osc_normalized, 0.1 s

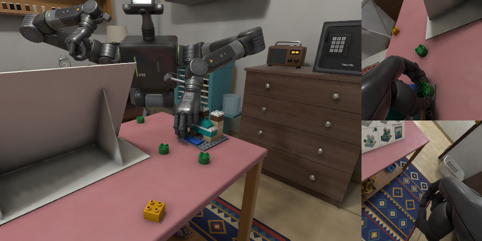R 355 -240 234, 0 0 -100, 87 -50 0, 0, tips 17 40 105, 20 54 107, 7 45 63, -10 43 56, -22 41 51. L 577 187 25, 2 1 -100, -96 28 -1, 23, tips 15 -26 124, 24 -65 124, 6 -64 124, -10 -43 56, -22 -42 51. Base. Camera 1223 197 317, -93 -3 -36, -3 100 0

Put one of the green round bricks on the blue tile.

[0.000, 0.000, 0.000, 0.000, 0.000, 0.000, 1.00, 0.013, 0.047, -0.030, 0.011, -0.042, -0.031, 0.000, 0.000, 0.000, 0.000, 0.000, 0.000, 0.001, -0.003, 0.007, 0.000, 0.000, 0.000, 0.000, 0.000, 0.000, 0.83, 0.000, 0.000, 0.000, 0.000, 0.000, 0.000, 0.000, 0.000, 0.000, 0.000, 0.000, 0.000, 0.000, 0.000, 0.000, 0.000, 0.000, 0.000]
